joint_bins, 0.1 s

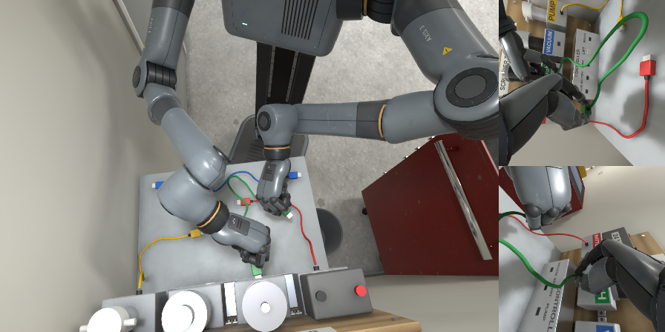R joints 46 16 -36 90 62 -61 -59, 624 109 181, 48 26 -84, -22 96 17, 0, tips 17 37 123, 24 54 124, 6 44 68, -13 40 61. L joints 95 49 -126 133 22 -92 98, 484 139 115, 26 59 -76, -96 26 -13, 6, tips 14 -31 124, 25 -62 126, 6 -45 63, -14 -43 57. Torso joints 749. Base. Camera 656 113 792, -35 -12 -93, -32 95 -1

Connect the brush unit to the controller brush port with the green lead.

130 127 128 125 128 129 127 0 128 128 128 128 128 128 128 128 127 128 128 127 128 128 128 128 128 128 128 0 128 128 128 128 128 128 128 128 128 128 128 128 128 128 128 128
